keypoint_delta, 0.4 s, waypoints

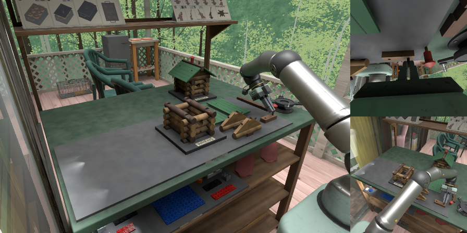R 466 450 987, 45 70 -55, 78 -1 63, 6. Camera 504, 0 44 90, 100 0 0

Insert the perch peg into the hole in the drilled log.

R493446493505499504495499496
